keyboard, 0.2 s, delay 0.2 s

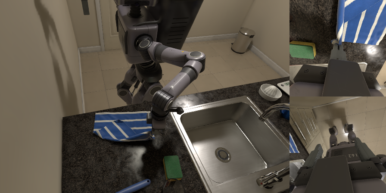R -288 402 984, 0 100 0, -29 0 96, 94. L 96 678 413, -1 100 0, -3 0 100, 2. Camera 1677, 5 74 67, 100 -7 0

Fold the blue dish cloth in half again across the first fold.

L> a4 f7 w27 e4
